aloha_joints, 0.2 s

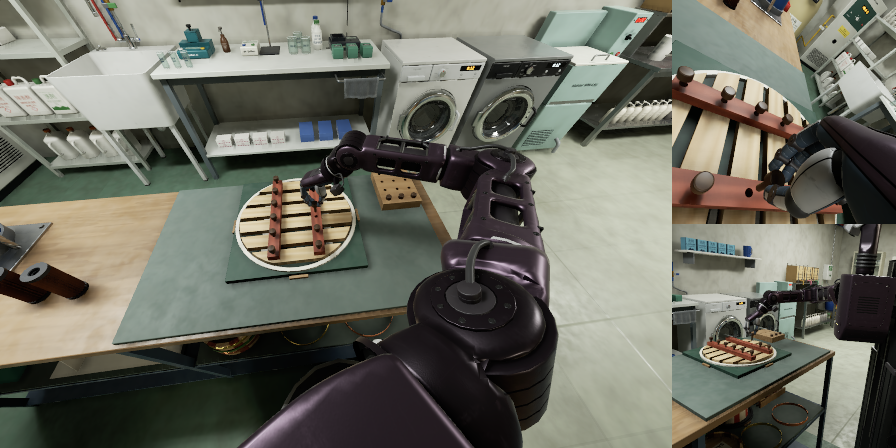R joints 59 73 -65 108 78 -51 3, 486 -269 124, 0 0 -100, 85 52 0, 10, tips 13 27 104, 21 50 105, 5 49 105, -9 35 47, -18 35 43. Torso joints 636. Base. Head -38 52. Camera 110 -49 571, 49 -38 -78, -62 -78 0
[1.032, 1.271, -1.143, 1.887, 1.363, -0.888, 0.050, 0.13, 0.013, 0.027, 0.104, 0.021, 0.050, 0.105, 0.005, 0.049, 0.105, -0.009, 0.035, 0.047, -0.018, 0.035, 0.043, 0.636, 0.000, 0.000, 0.000, -0.668, 0.900]

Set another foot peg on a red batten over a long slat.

[1.024, 1.272, -1.144, 1.888, 1.362, -0.875, 0.048, 0.00, 0.014, 0.040, 0.099, 0.019, 0.042, 0.103, 0.005, 0.043, 0.102, -0.009, 0.035, 0.047, -0.018, 0.035, 0.043, 0.636, 0.000, 0.000, 0.000, -0.668, 0.900]
